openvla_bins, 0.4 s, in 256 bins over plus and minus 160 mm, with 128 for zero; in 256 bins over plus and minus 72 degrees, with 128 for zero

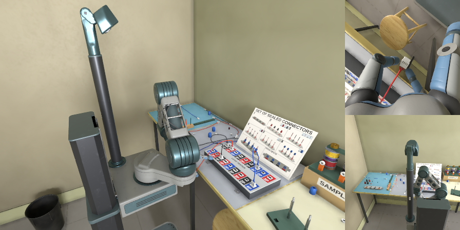R 128 330 1082, 51 80 30, -20 -22 95, 29, tips 0 -23 158, 124 0 138, 0 24 158, -124 0 138. Base. Camera 731, -5 -91 -40

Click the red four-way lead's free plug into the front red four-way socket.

128 128 128 128 128 128 6 128 133 128 128 128 128 128 124 128 128 128 128 128 128 128
